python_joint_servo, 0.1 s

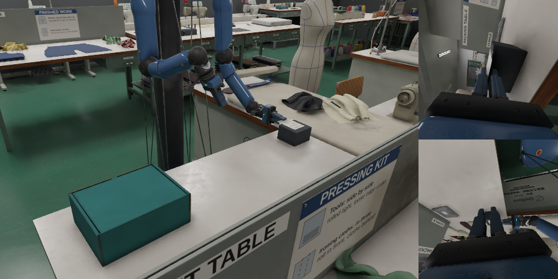R joints -11 -4 119 22 -96 -69, 437 -57 246, 21 43 -88, -98 10 -18, 14. L joints 38 -4 44 -44 60 116, 449 337 74, 100 2 1, 1 0 -100, 11. Torso joints 841. Base. Camera 1414 -850 724, -71 53 -46, 59 81 3
right.servo_j([-0.200, -0.063, 2.072, 0.391, -1.684, -1.209])
right.gripper.move(0.014)
left.servo_j([0.671, -0.069, 0.762, -0.773, 1.043, 2.033])
left.gripper.move(0.011)
torso.move(0.841)
base.move(0.000, 0.000, 0.000)

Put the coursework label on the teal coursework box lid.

right.servo_j([-0.200, -0.062, 2.071, 0.391, -1.684, -1.208])
left.servo_j([0.670, -0.068, 0.759, -0.769, 1.043, 2.031])
left.gripper.move(0.000)
